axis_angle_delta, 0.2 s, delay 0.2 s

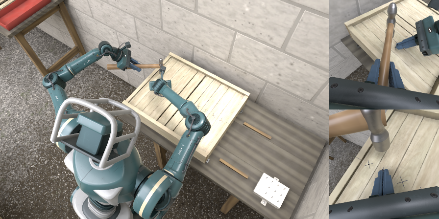R 554 170 140, 47 41 -78, 64 -77 -1, 0. L 535 298 217, 41 -57 -71, -81 -58 -1, 21. Base. Camera -71 -399 1287, 38 34 -86, 60 -80 -5

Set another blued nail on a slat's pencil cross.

right position: -0.1 0.0 -0.2; rotation: -0.67 0.74 0.00 3.4; gripper: 0.0
left position: 0.0 0.0 0.2; rotation: -0.79 -0.62 -0.01 0.7; gripper: 0.0
base: 0.0 0.0 0.0
